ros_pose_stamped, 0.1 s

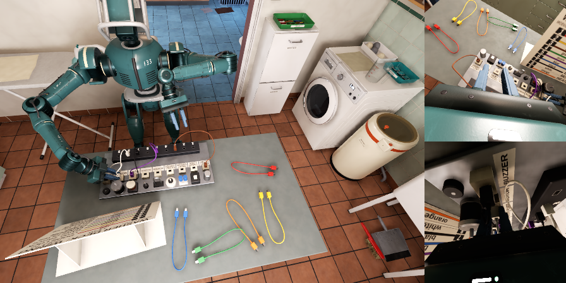R 559 -153 58, 2 58 -81, -100 4 0, 17. L 489 176 286, 68 18 -71, 27 -96 1, 28. Base. Camera 1043 153 968, -54 17 -82, 21 98 6
right_pose: {position: {x: 0.5593, y: -0.1530, z: 0.0583}, orientation: {x: -0.658, y: 0.687, z: 0.213, w: 0.222}}
right_gripper: {position: 0.0170}
left_pose: {position: {x: 0.4887, y: 0.1759, z: 0.2858}, orientation: {x: -0.916, y: -0.127, z: -0.377, w: 0.048}}
left_gripper: {position: 0.0280}
base: {forward: 0.0000, left: 0.0000, turn_left: 0.000}

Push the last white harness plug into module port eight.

right_pose: {position: {x: 0.5594, y: -0.1528, z: 0.0554}, orientation: {x: -0.659, y: 0.689, z: 0.210, w: 0.215}}
right_gripper: {position: 0.0000}
left_pose: {position: {x: 0.4905, y: 0.1758, z: 0.2852}, orientation: {x: -0.917, y: -0.127, z: -0.376, w: 0.048}}
base: {forward: 0.0000, left: 0.0001, turn_left: 0.000}
